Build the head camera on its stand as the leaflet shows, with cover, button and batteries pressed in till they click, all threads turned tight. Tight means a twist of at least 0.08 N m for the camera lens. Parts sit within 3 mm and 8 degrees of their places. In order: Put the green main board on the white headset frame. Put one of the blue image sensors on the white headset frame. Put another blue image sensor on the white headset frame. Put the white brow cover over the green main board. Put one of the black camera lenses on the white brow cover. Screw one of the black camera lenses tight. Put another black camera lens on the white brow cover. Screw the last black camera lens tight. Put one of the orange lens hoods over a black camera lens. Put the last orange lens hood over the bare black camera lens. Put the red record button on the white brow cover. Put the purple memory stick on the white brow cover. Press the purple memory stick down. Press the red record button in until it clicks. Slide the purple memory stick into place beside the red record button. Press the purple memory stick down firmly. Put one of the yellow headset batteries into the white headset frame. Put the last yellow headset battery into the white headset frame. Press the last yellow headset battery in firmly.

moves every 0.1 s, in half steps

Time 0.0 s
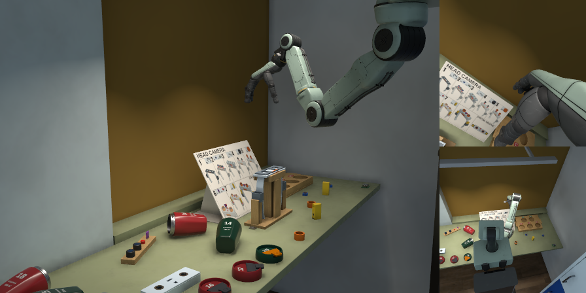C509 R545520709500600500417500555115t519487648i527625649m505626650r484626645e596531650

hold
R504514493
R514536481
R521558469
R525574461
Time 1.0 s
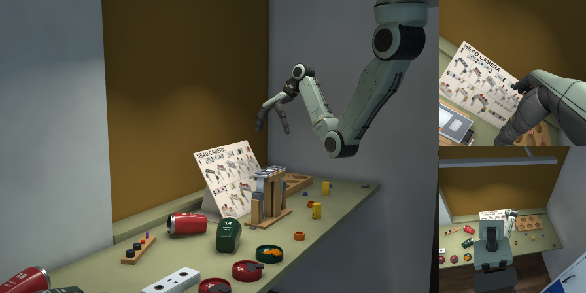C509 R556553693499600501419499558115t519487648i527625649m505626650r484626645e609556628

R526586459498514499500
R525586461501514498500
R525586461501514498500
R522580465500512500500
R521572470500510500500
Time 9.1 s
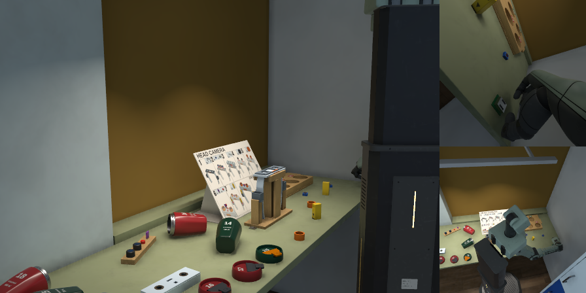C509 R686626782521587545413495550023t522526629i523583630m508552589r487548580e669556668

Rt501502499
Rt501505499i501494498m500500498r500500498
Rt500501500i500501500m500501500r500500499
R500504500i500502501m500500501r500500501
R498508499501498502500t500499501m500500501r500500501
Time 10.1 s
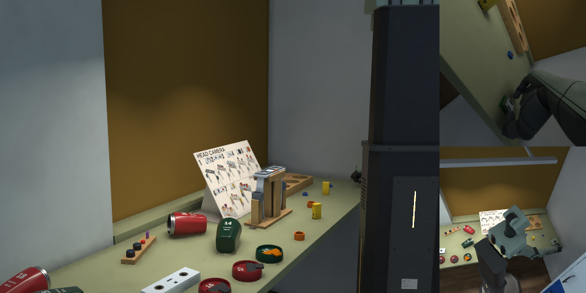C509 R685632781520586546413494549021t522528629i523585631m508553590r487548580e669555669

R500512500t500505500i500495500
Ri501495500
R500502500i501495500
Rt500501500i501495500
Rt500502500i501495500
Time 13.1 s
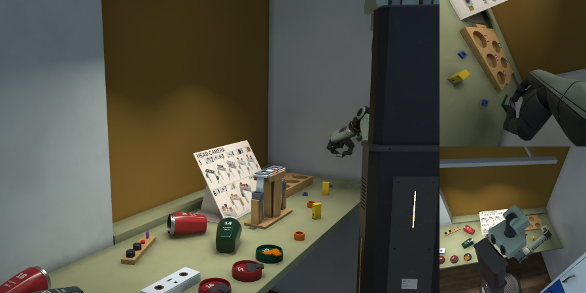C509 R644589762520586546413494549009t523536629i524573631m508554576r487552568e651569646

R399468438
R402472435
R403474431
R403478429
R406480428
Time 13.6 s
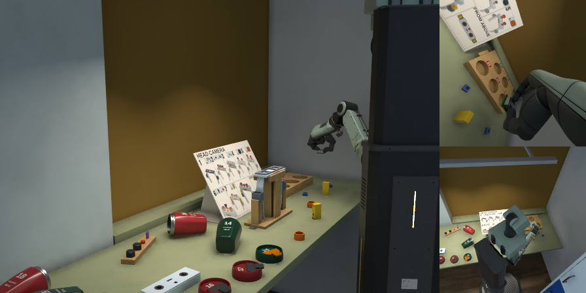C509 R617581743521586546413494549009t523536629i524573631m508554576r487552568e644572632

R409482425499500502500
R412484421499502502500
R413486418
R415488416499500502500
R421490420499502504500
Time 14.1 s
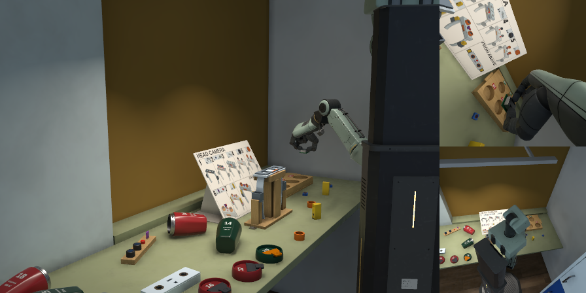C509 R593577721521586546414493551009t523536629i524573631m508554576r487552568e643573619

R425490421
R431492420
R435494422
R439496423499500502500
R441498421499502502500
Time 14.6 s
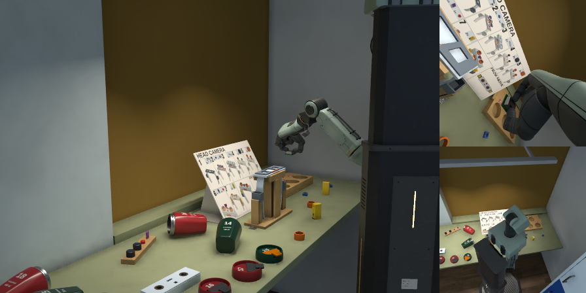C509 R575575699520586546415492552009t523536629i524573631m508554576r487552568e646574615

R442500419
R442500417
R444500418498500501500
R447502415498502501500
R448506413
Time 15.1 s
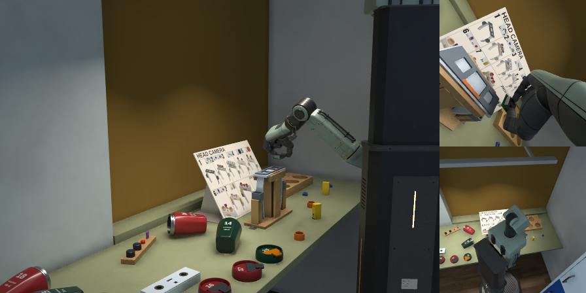C509 R561575678520587546416491553009t523536629i524573631m508554576r487552568e645574616

R451510416499500502500
R458512426
R470520444
R483528466t499507497
R492524483
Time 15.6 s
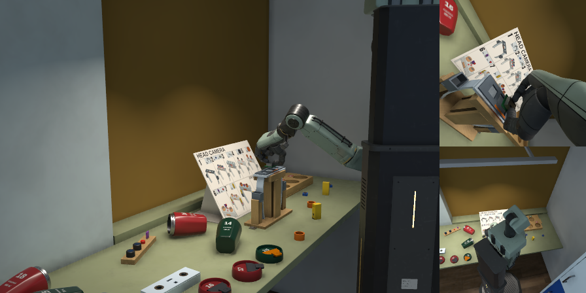C509 R551581660520587546416491553009t522536629i524573631m508554576r487552568e642573616

hold
hold
R499502502498500499500
R498504506492502500500
R497506510488502499500
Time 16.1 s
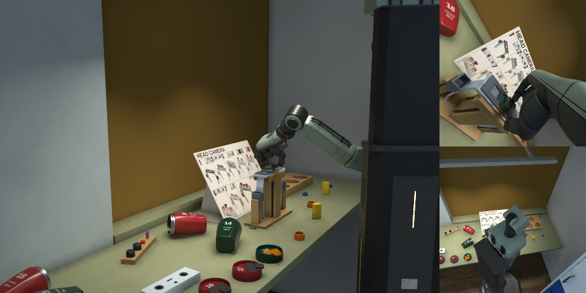C509 R550582660520588542416493554009t522536629i524573631m508554576r487552568e642573616

R497506510490500499500
R499504504494500498500
R500504500
R500504500
R499502502
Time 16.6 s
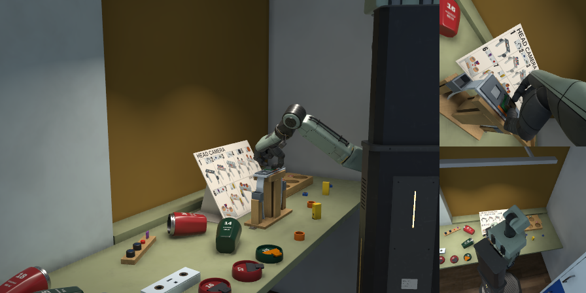C509 R550583661521590539416496555009t522536629i524573631m508554576r487552568e640573616

R499502504
R499502502503500503500
R500502500507500504500
R501504498512500503500
R501506498512500503500t501506497
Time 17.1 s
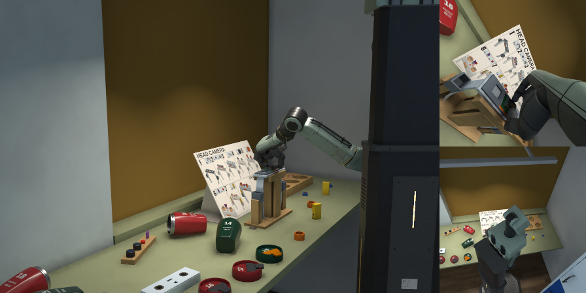C509 R550584661519588544417491554009t521536629i524574631m508554576r487552568e642573616

R501508498
R501510498t502506498i502491496
hold
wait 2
R502502501
R502496501
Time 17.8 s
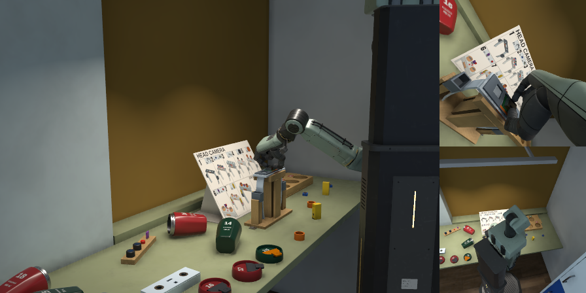C509 R550584661518587546417489554009t521536628i524574631m508554576r487552568e644574615

R500492500
R500490500t501505498i501492496
R500492500t500503498i500495497
Ri500496498m500500501r500499501
Rm500499502
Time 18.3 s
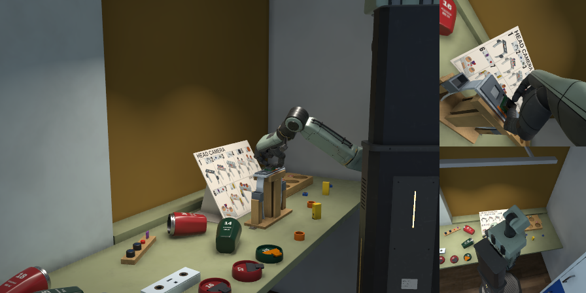C509 R550582661518587546417489554009t522536629i524573631m508554576r487552568e643574615

Rr500499501
R500500500498500499500m500500502r500499501
R499498502489500503500
R499498502479502509500
R499498502475502509500
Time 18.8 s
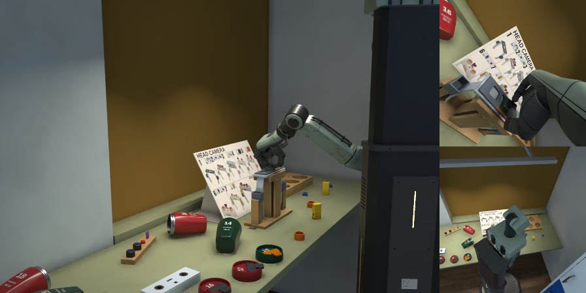C509 R550582661516591538417492555009t522536629i524573631m508554578r487550569e642573616

R498498501477500508500
R498502501484500506500
R499504502491500502500t501503498i501495497
R499504502i501496498m500500499r500501500
R500504500t501503499
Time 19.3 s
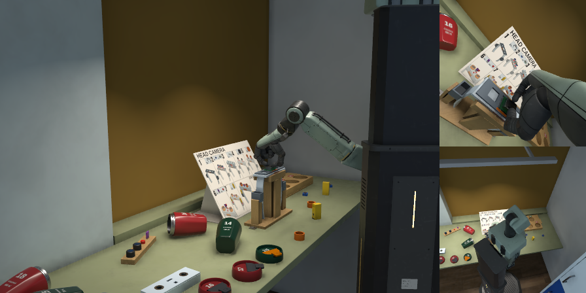C509 R549583661513596526417496556009t522536629i524573631m508554578r487551569e641573616

R499504502
R498502506m500499501
R499502504504502501500t500503498
R498504501510500503500t500504498i500495498m500500499
R498506499512500503500t500505497r500500499
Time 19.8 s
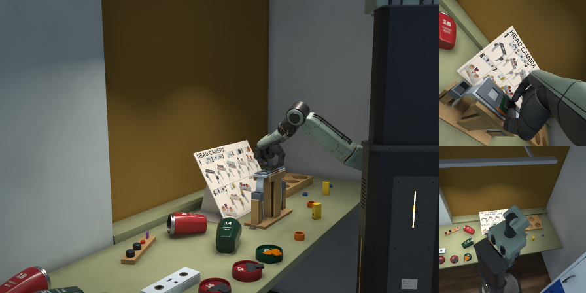C509 R550583661512595528418494557009t522535629i524573631m508553579r487551569e642573616

R498508499510500503500t500506498i501494497m500501498
R498510499506500502500t501506497i502493496r500500499
R498512499t501507497i502492495
hold
Ri501491496r500500499
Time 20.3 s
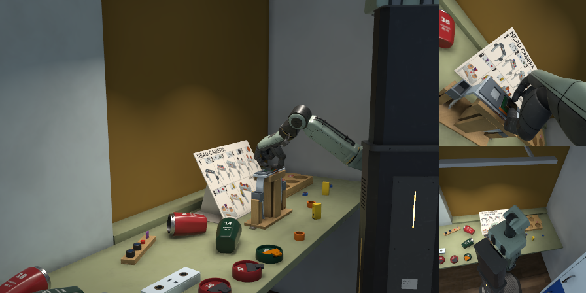C509 R549584661510594533418489556009t522536629i524573631m508554576r487551568e645574615

hold
hold
R499502504t501503499i501496498
R499500504t499500500i501500500r500500501
R499500502t500499500i500501500
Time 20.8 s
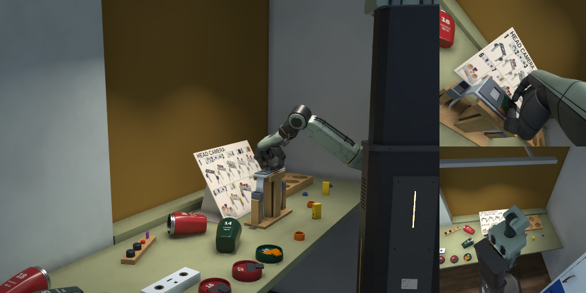C509 R549584661510594533418489556009t522535629i525573631m508554576r487551568e645574615

hold
Rt500499500i499502500
Rt500498500i500502500
R499498502t500494500i500505500m500500501
R499494502t500494500i499506500m500499506r500498505
R500486500t500497500m500498509r500499506
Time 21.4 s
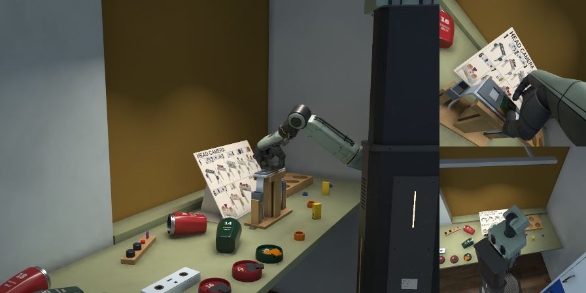C509 R549583661510594533418489556018t522529629i524579631m508554578r487550570e645574615

R501480498t500501500m500499509r500499507
R500476500t501503500m500500506r500499506
R500474500m500500504r500499505
R500484500r500499503
R500494500
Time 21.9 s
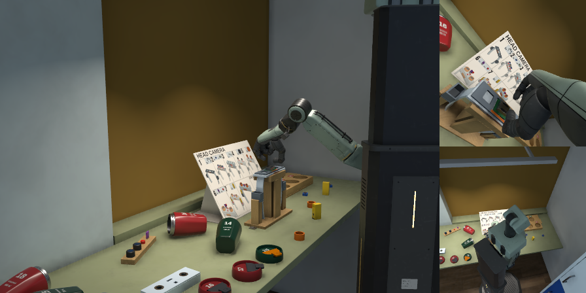C509 R549578661510594533418489556017t522531629i523581631m508552589r487549579e641573616

hold
hold
R510480517498506501500t500498500i500502500
R523464538496512501500t500497500i500503500
R537468562495518503500
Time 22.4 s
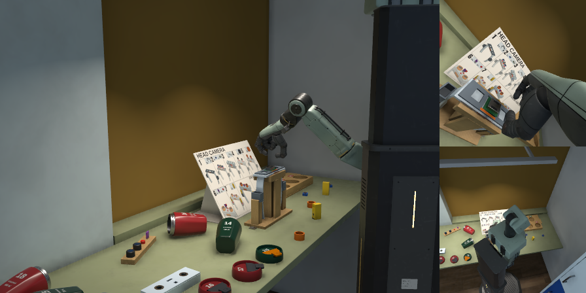C509 R552574665511594531420490560019t523530629i523583631m508552589r487548580e639573617

R550484580493524504500
R558494591493528504500
R558500591495530505500
R556508590495532505500
R556512590495534505500
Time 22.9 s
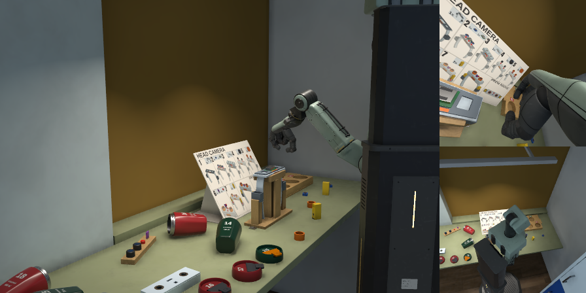C509 R568573691514597519442492581020t523529629i523584631m508552589r487548580e637573620

R556518590495534505500
R556524590494534507500
R556528588496534507500
R555534586498536506500
R553540583498536506500
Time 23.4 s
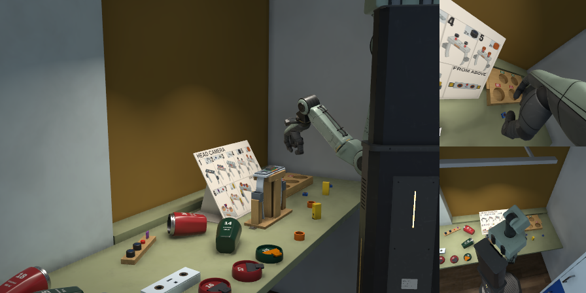C509 R584581714512599509472494596020t523529629i523584631m508552589r487548580e636573626

R552546581500536508500
R549556578500534508500
R546564573500534506500
R542572566502534507500
R538580558502532507500
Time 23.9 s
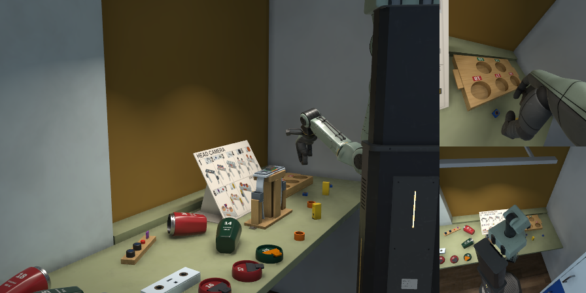C509 R597597734506600504504495600020t523529629i523584631m508552589r487548580e636572631

R532590548502532507500
R525594538505530505500
R516594525505526505500
R508586515505522505500
R505570505503514503500
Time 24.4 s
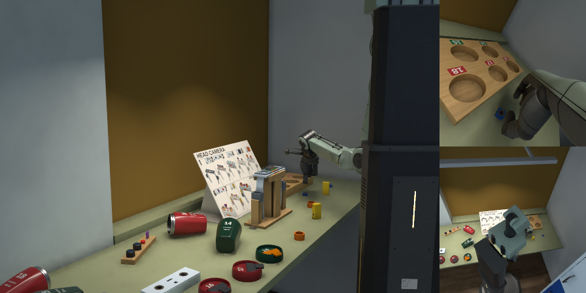C509 R602621742502600505529495596020t523529629i523584631m508552589r487548580e636572633

R500554500502508501500
R498530499502504501500
R498510499
hold
hold
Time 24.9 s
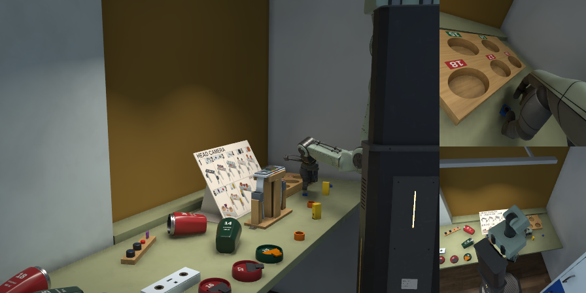C509 R602627742502600506531494595020t523529629i523584631m508552589r487548580e636572633

R500506500500502500500
R501516498500504500500
R501522498500504500500
R500522500
R500520500
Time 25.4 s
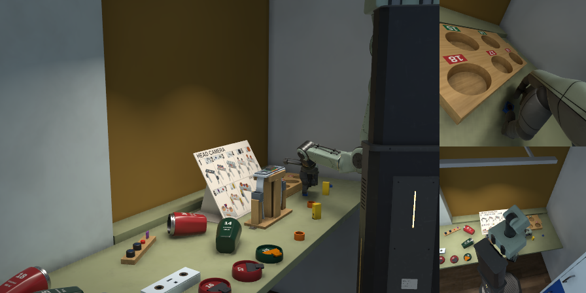C509 R602631742502600506533494594020t523529629i523584631m508552589r487548580e636571633

R500516500t500502500i500498500
R500512500t499505500i500495500
R500508500i500495500
R500506500t500503500i501495500
Ri501495500
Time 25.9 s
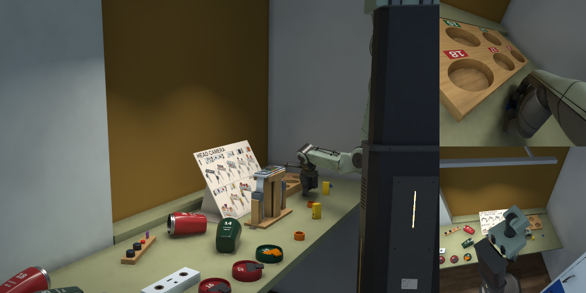C509 R602634742502600506533494594012t522534629i524578631m508552589r487548580e636571633

Rt500501500i500495500
Rt500502500i500495500
Rt500503500i500495500
Rt500500499i500498499
R500496500t501503498i501497497m500500498r500500498
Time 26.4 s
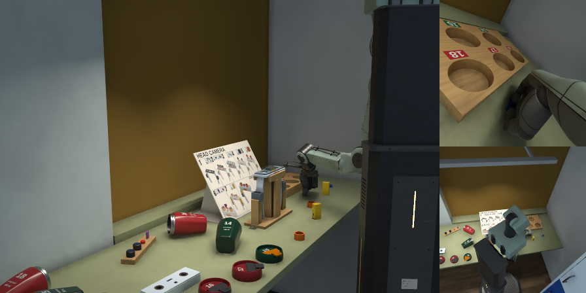C509 R602634742502600506533494594009t522534629i524573631m508552589r487548579e636571633

R500492500t501506497i501494496m500500496r500500496
R500484500t501507497
R501478498t500507497i501492497m500500496r500500496
R500470500m500500496r500500497
R500470500m500500496r500500497
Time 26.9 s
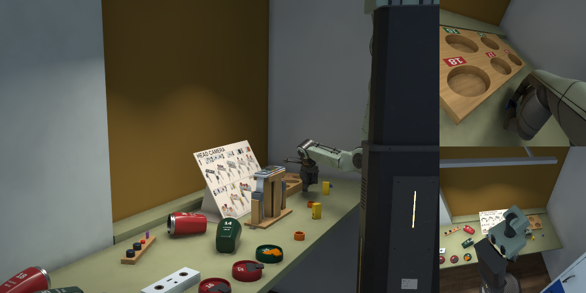C509 R602628742502600506533494594008t522536629i524574631m508552582r487548573e636572633

R500480500m500500496r500501497
R500494500
Rm500500496r500501497
hold
R500494500500498500500m500501498r500501498
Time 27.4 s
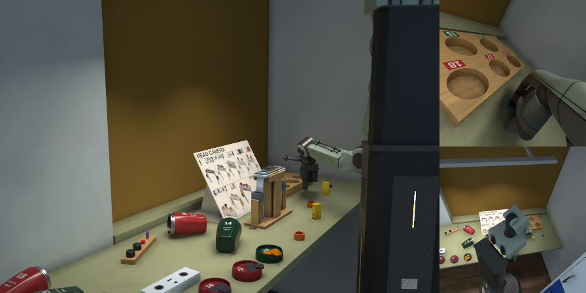C509 R602626742502600506533494594008t522536629i524574631m508552577r487550569e636571633

R499470498500494500500
R497440495500488500500m500501499r500502499
R490418485498482499500
R483410472498476499500
R476412460498472499500
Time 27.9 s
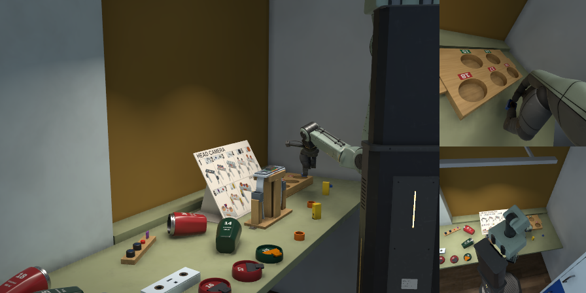C509 R599607738501600506518494598009t522536629i524574631m508554576r487552568e637572631

R468418450498472499500
R461426439498470499500
R457436432498468499500
R452444426498468499500
R451452424498468499500
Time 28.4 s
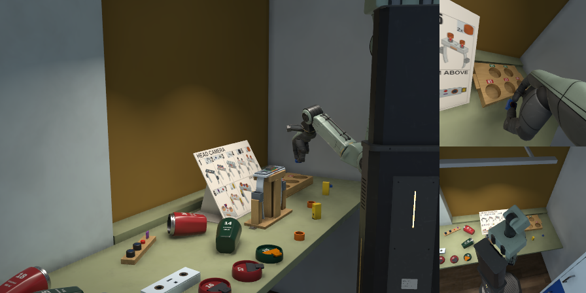C509 R588589720501600506489494599009t522536629i524574631m508554576r487552568e639573625

R450458420498468499500
R448464419498466499500
R447470417498466499500
R445474414498466499500
R443478414498466499500
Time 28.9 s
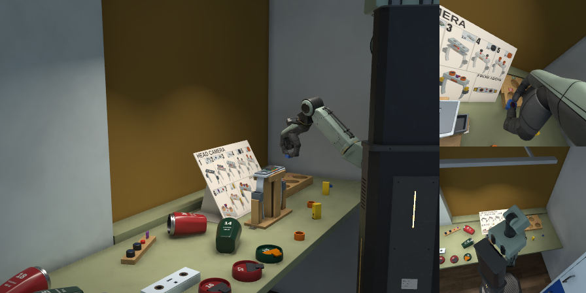C509 R573580697500600507458494591009t522536629i524574631m508554576r487552568e641573620

R443482414498466501500
R444486412498468501500
R446488412498468499500
R444492412498468499500
R442496411499468502500
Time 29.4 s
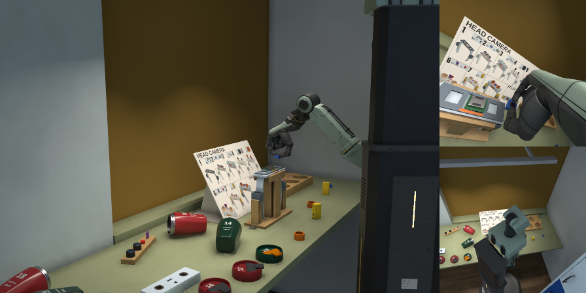C509 R558576673499600507433494574009t522536629i524574631m508554576r487552568e642573617

R444502412499470502500
R445506414500472500500
R447510421498476499500
R455516431498480501500
R469526454499486502500
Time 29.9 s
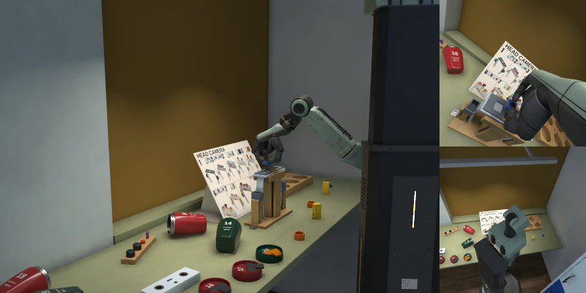C509 R545578654497600507419494558009t522536629i524574631m508554576r487552568e641573617

R484532475499492502500
R494522490498496501500
hold
hold
R498500499
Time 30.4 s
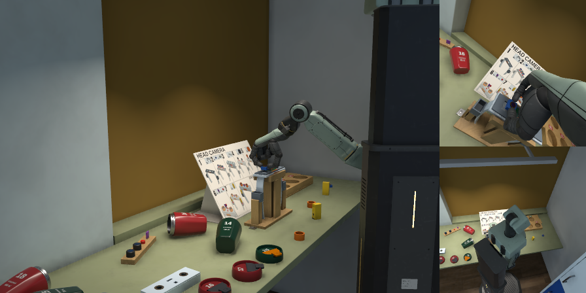C509 R543582650497600506417494555009t522536629i524574631m508554576r487552568e643573616

hold
hold
R500504500488500499500
R499508502478500498500
R499508504482500497500
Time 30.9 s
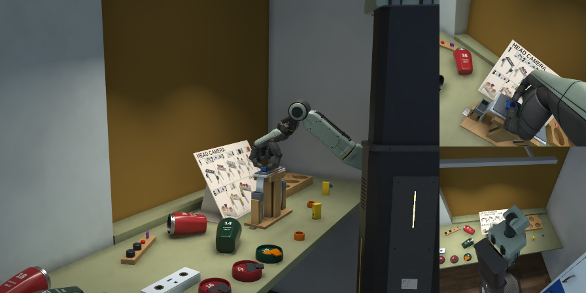C509 R543584650497600496417500555009t522536629i524574631m508554576r487552568e641573617

R499506502490500497500
R500506500
R500504500
R499502502
R499502504
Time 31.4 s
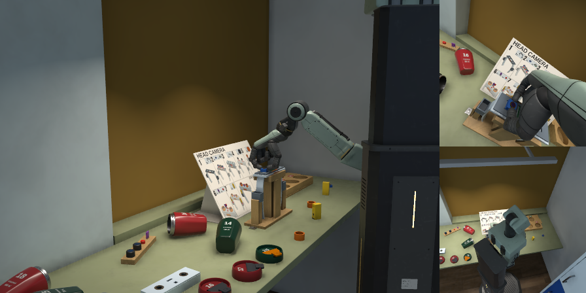C509 R543585650498600494417502555009t522536629i524574631m508554576r487552568e640573617

R499502502506500502500
R501504498513500504500
R503504497517502505500
R503504497516500502500
R501504498510500501500
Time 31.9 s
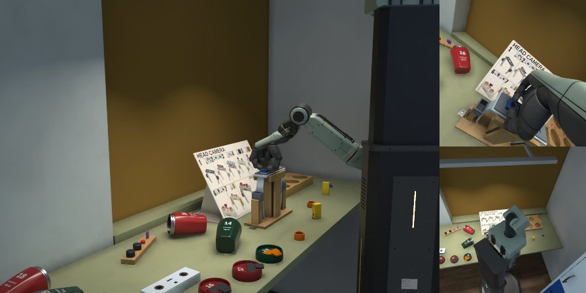C509 R543585650496600506417493555009t523536628i524574631m508554576r487552568e644574616

hold
hold
R500506500t500508497i502489495m500500501
R500510500t501515493i504483491r500499501
R500514500t501520490i504479487
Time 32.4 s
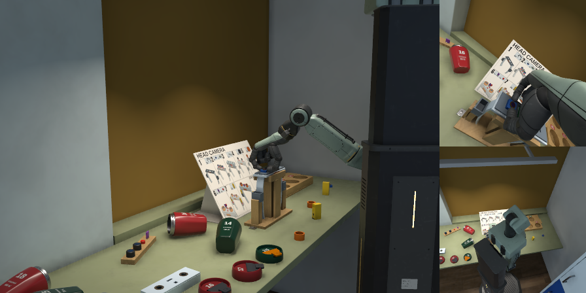C509 R543586650496600507417493556008t523536629i527573631m508554577r487551568e645574615

R500514500t501521490r499500500
R500516500t501522489i501479487m500500499
R500520500t501522490r500501499
hold
R501520502
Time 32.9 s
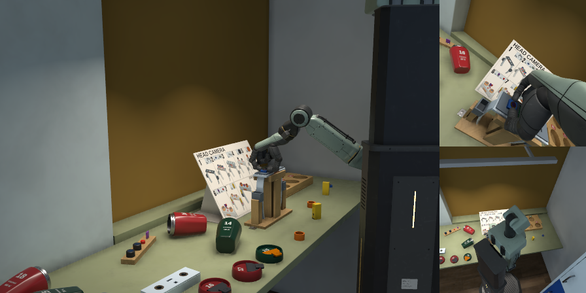C509 R543586650495600506417492556008t521536628i525574631m508554576r486552568e646573615

hold
hold
R501514502
R501510502t503517493i503483491
R501504502t501506498i501494498
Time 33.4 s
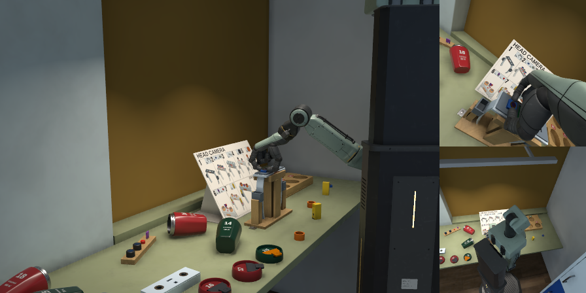C509 R543586650496600506417493556008t522536628i526573631m508554576r486552568e645574615

R501500502t499500500i499500500
Rt499499500i499501500
Ri499502500
Rt499498500
R500500500t499496500i499503500
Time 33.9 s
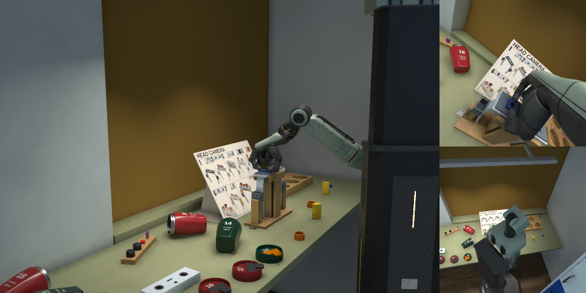C509 R543586650496600506417493555011t521534628i524576631m508554576r486552568e645574615

R500496500t500493501i499508499m500499504r500498503
R500492500t501494500i499506499m500498508r500499506
R500486500t501498500m500498509r500499506
R500482500t501502500m500500508r500499506
R500476500m500501505r500498505
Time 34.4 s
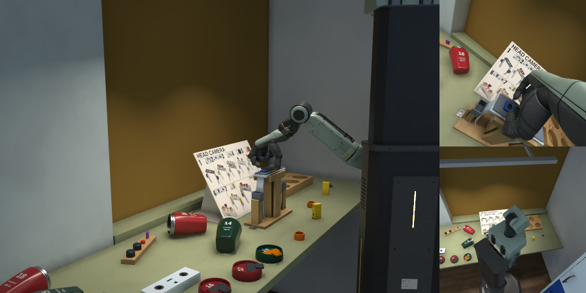C509 R543583650496600506417493555018t522530629i523582630m508552587r487550576e644574616

R501472502t500499500i499502500m500501503r500498504
R510466515r500499503
R524464532i500502500m500500501
R542472557
R558484576
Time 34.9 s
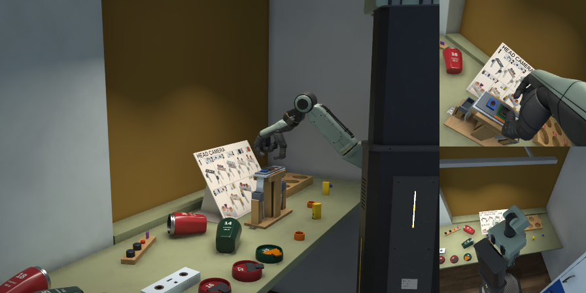C509 R550574660496600506417493555021t522528629i523585630m508552589r487548580e641573617

R562492582
R558494581
R557498578
R557500578
R559502579
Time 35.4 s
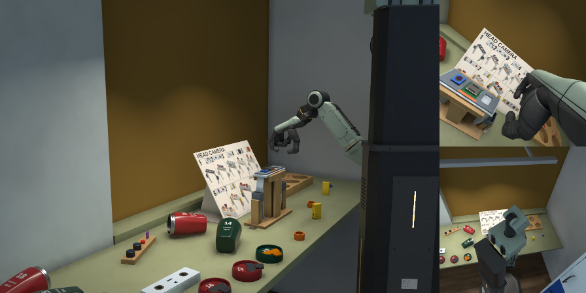C509 R566573682495600506417493555021t522528629i523585630m508552589r487548580e643573618

R560504581
R562506584
R562506584
R561510586
R561510586500504500500
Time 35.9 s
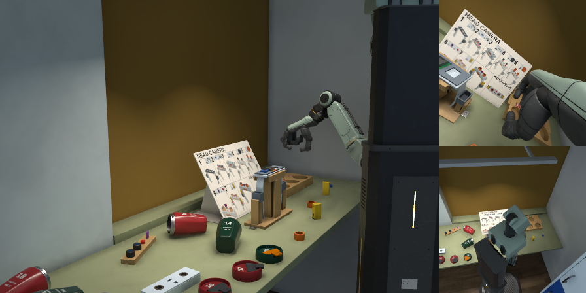C509 R582575703495600506417493555021t522528629i523585630m508552589r487548580e641573625

R563512586500510500500
R564514584501518498500
R564516584501526498500
R562518584501528498500
R561520586501530498500
